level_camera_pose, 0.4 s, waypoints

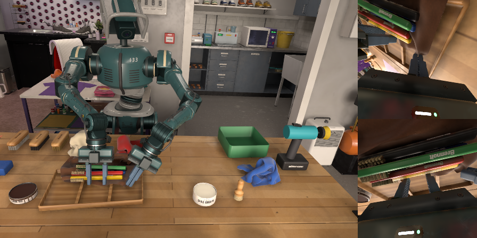R -255 578 686, 2 95 -31, 100 1 8, 41. L -139 575 683, -50 81 -31, 85 53 2, 1. Base. Camera 604, 2 43 90, 100 -6 0
R436645421502595469600501508041 L465644421450581469585553502001 B500500500

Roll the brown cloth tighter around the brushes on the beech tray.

R436645421502595469600501508038 L465644421450581469585553502000
